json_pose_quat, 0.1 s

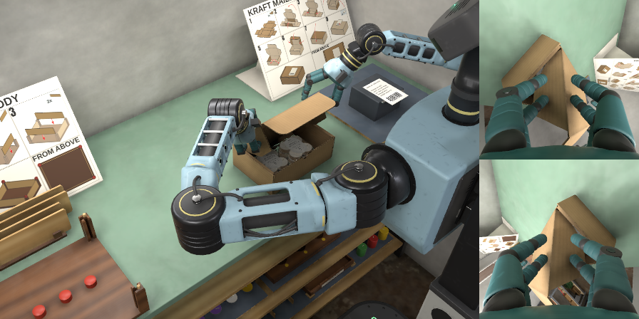R 500 -97 953, 26 58 -77, -66 -48 -58, 34, tips 19 -25 131, 19 25 131, -19 25 131, -19 -27 132. L 491 135 954, 30 -56 -77, 69 -43 58, 34, tips 19 25 131, 19 -25 131, -19 -25 131, -19 26 131. Base. Camera -277 773 1808, 57 -45 -69, -62 -79 0
{"right": {"position": [0.500, -0.097, 0.953], "rotation": [0.338, -0.859, 0.384, -0.003], "gripper": 0.034, "thumb": [0.019, -0.025, 0.131], "index": [0.019, 0.025, 0.131], "middle": [-0.019, 0.025, 0.131], "ring": [-0.019, -0.027, 0.132]}, "left": {"position": [0.491, 0.135, 0.954], "rotation": [0.336, 0.845, 0.415, 0.015], "gripper": 0.034, "thumb": [0.019, 0.025, 0.131], "index": [0.019, -0.025, 0.131], "middle": [-0.019, -0.025, 0.131], "ring": [-0.019, 0.026, 0.131]}, "base": [0.000, 0.000, 0.000]}

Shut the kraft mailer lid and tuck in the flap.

{"right": {"position": [0.485, -0.098, 0.935], "rotation": [0.355, -0.859, 0.366, -0.036], "middle": [-0.019, 0.024, 0.130], "ring": [-0.019, -0.024, 0.131]}, "left": {"position": [0.477, 0.135, 0.937], "rotation": [0.354, 0.844, 0.400, 0.050], "gripper": 0.033, "thumb": [0.019, 0.025, 0.132], "middle": [-0.019, -0.024, 0.132], "ring": [-0.019, 0.025, 0.131]}}
